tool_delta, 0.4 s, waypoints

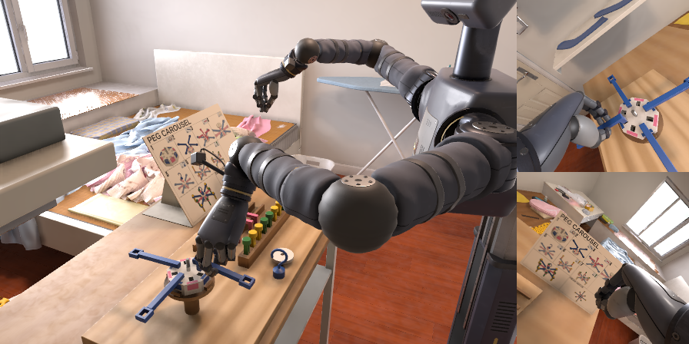R 15 339 1240, -13 99 4, -93 -14 35, 0, tips 14 39 123, 21 48 125, 4 50 125, -12 51 122, -28 53 109. L -88 481 631, -5 100 9, 43 -6 90, 8, tips 15 -35 124, 24 -58 125, 6 -58 125, -10 -43 56, -22 -42 51. Base. Camera 1486, 0 41 91, 100 0 0

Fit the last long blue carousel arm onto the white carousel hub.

R500500500t501504499i500502500m500500500r500501500l500500500 L500501503500500498492t501490497i499505498m500504498r500501500l501501500 B500500500
